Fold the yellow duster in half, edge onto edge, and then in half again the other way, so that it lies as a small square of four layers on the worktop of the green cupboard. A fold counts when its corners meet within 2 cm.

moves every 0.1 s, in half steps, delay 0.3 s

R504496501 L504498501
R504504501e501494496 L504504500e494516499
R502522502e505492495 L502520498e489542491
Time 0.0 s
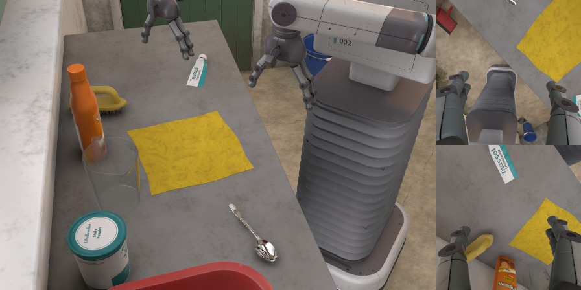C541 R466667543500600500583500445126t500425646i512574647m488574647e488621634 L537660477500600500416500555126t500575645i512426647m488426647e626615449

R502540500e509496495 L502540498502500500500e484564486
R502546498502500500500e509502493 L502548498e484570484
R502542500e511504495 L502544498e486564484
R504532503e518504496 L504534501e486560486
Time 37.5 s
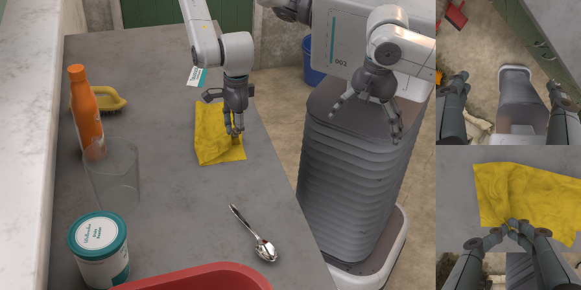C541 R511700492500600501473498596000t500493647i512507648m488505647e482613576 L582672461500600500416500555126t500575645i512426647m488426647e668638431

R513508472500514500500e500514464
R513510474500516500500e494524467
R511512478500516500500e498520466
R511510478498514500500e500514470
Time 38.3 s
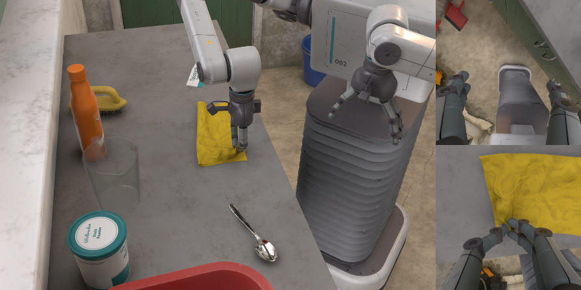C541 R515705481500600501490499599000t500493647i512507648m488505647e483616564 L582672461500600500416500555126t500575645i512426647m488426647e668637431

hold
hold
hold
Rt500499499i500501499m500503500
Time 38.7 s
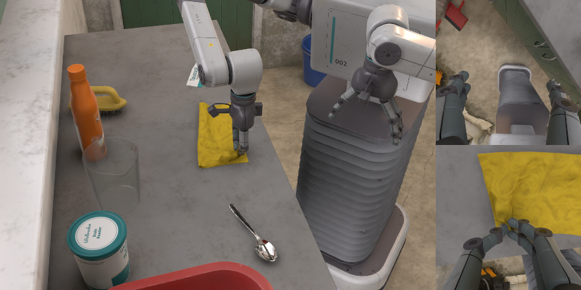C541 R515705481500600501491499600000t500493647i512507648m488505647e483616564 L582672461500600500416500555126t500575645i512426647m488426647e668637431

Rt500487499i500512499m500514500
Rt500480499i500520499m500521499
Rt500482500i500518500m500519500
hold
Ri500505500m500505500
hold
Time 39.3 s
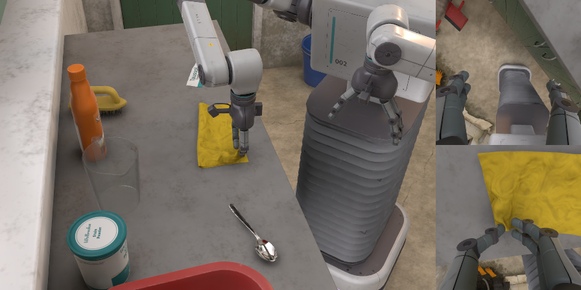C541 R515705481500600501491499600025t500478646i512520647m488520647e483616564 L582672461500600500416500555126t500575645i512426647m488426647e668638431

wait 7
R500496502
hold
R502496502
hold
hold
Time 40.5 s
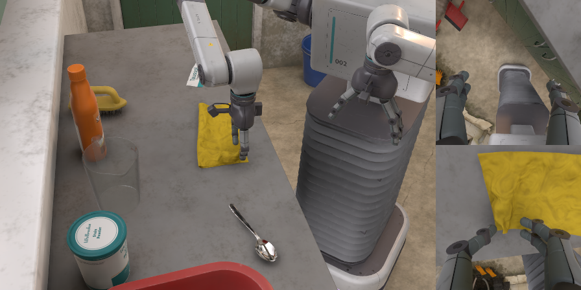C541 R515705481500600501491499600039t500472646i512528647m488528647e483616564 L582672461500600500416500555126t500575645i512426647m488426647e668637431

hold
R502498500500494500500t500507500i500495500m500494500
R504498500500488500500
R504498500500486500500t500506500i500495500m500494500
R504498500500486500500t500507500i500494500m500494500
R504498498500486500500t500506500i500495500m500494500
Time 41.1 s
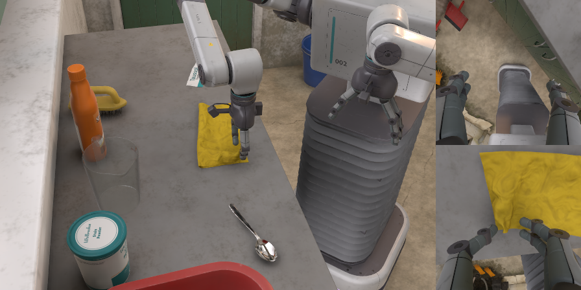C541 R515705480500600501487499599031t500477646i512524647m488524647e483616563 L582672461500600500416500555126t500575645i512426647m488426647e668638431

R504498498500488500500t500507500i500494500m500494500
R504498500500490500500t500507500i500494500m500494500
R502498502500492500500t500506500i500494500m500494500
R502498502t500507500i500494500m500494500
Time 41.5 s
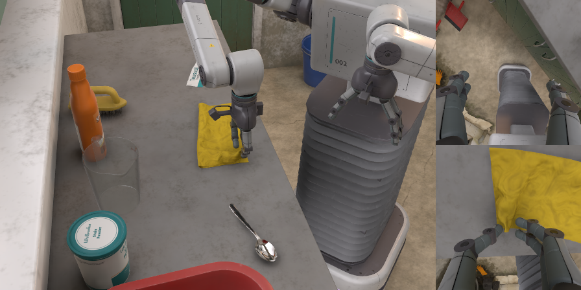C541 R516705480500600501477499597017t500484646i512518647m488517647e483617562 L582672461500600500416500555126t500575645i512426647m488426647e668637431

Rt500507500i500494500m500494500
Rt500507500i500494500m500494500
Rt500507499i500494499m500494499
Ri500494499m500494499
